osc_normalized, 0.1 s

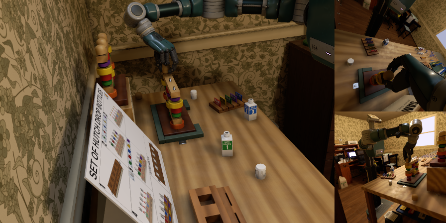R 588 -187 181, 1 1 -100, -77 64 0, 27, tips 14 26 124, 24 68 125, 6 68 124, -10 41 64, -21 39 58. Base. Camera 712 920 572, -9 -89 -45, -98 15 -10

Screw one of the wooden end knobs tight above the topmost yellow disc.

[-0.002, -0.004, -0.002, 0.000, 0.000, -0.067, 0.79, 0.000, 0.000, 0.000, 0.000, 0.000, 0.000, 0.000, 0.000, 0.000, 0.000, 0.000, -0.008, 0.000, 0.000, 0.000, 0.000, 0.000, 0.000]
